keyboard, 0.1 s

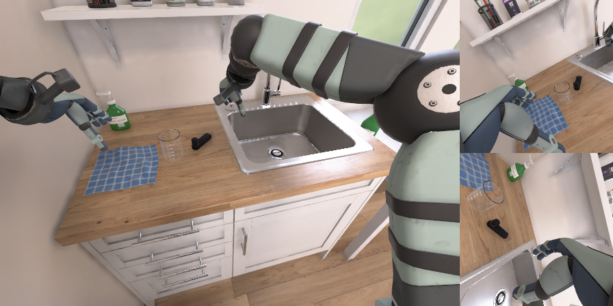R 15 264 512, 24 94 23, -53 -7 84, 62, tips 13 2 105, 20 77 105, 5 77 105, -8 34 55. L -256 229 335, 35 92 18, 36 4 -93, 81, tips 13 10 103, 18 -89 104, 3 -89 105, -11 -90 102. Camera 478, 0 65 76, 100 0 0

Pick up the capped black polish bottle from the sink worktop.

R> a12 f11 w14 i1 q3 l3 x7 thumb 0 -9 -1 index 0 4 0 middle 0 4 0 ring 0 0 1 L> d9 f4 w5 i2 q1 l3
